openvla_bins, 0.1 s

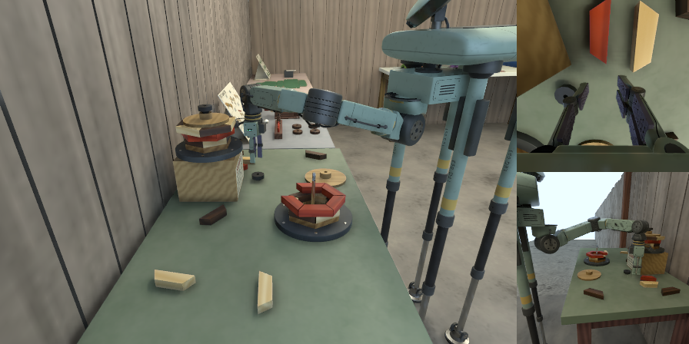R -14 -65 1263, 4 91 42, 28 -41 87, 47. Base. Camera 531, -4 -91 -42

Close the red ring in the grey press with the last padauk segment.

112 128 132 128 130 129 100 128 128 128
